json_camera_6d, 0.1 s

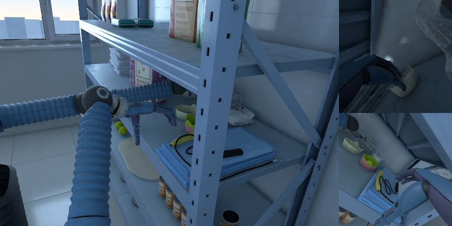R -53 66 851, 38 76 53, 84 -52 15, 116, tips 15 -28 138, 23 111 142, 6 111 142, -11 112 137. L 130 -135 1515, 19 42 89, -27 89 -36, 19, tips 15 -25 145, 23 -59 142, 6 -59 142, -10 -59 137. Camera 532, 4 -92 -40
{"right": {"position": [-0.053, 0.066, 0.851], "rotation": [-0.389, -0.385, 0.837, 0.839, -0.524, 0.149], "gripper": 0.116, "thumb": [0.015, -0.028, 0.138], "index": [0.023, 0.111, 0.142], "middle": [0.006, 0.111, 0.142], "ring": [-0.011, 0.112, 0.137]}, "left": {"position": [0.130, -0.135, 1.515], "rotation": [0.944, 0.169, -0.285, -0.270, 0.891, -0.365], "gripper": 0.019, "thumb": [0.015, -0.025, 0.145], "index": [0.023, -0.059, 0.142], "middle": [0.006, -0.059, 0.142], "ring": [-0.010, -0.059, 0.137]}}

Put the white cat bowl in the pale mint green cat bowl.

{"right": {"position": [-0.053, 0.066, 0.851], "rotation": [-0.388, -0.385, 0.837, 0.839, -0.524, 0.148], "gripper": 0.116, "thumb": [0.015, -0.027, 0.139], "index": [0.023, 0.111, 0.142], "middle": [0.006, 0.111, 0.142], "ring": [-0.011, 0.111, 0.137]}, "left": {"position": [0.130, -0.127, 1.519], "rotation": [0.944, 0.168, -0.285, -0.269, 0.891, -0.365], "gripper": 0.020, "thumb": [0.015, -0.024, 0.145], "index": [0.023, -0.059, 0.142], "middle": [0.006, -0.059, 0.142], "ring": [-0.010, -0.059, 0.137]}}
